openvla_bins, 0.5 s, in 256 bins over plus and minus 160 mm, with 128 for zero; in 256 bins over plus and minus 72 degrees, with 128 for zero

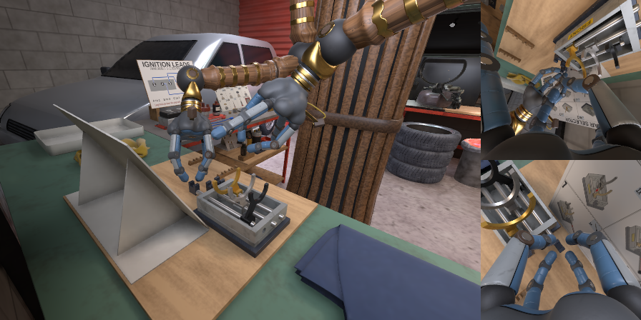R -134 42 608, 4 99 -14, -85 11 51, 34, tips 0 -27 179, 27 0 179, 0 27 179, -26 0 178. L 20 -48 557, -62 67 42, 59 74 -31, 16, tips 0 18 179, 146 0 158, 0 -18 179, -146 0 157. Base. Camera 395, 3 -91 -42

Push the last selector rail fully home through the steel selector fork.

112 140 129 102 87 106 45 128 128 128 128 128 128 128 128 128 128 128 128 127 128 128 128 128 128 21 128 128 128 128 128 128 128 128 128 128 128 128 128 128 128
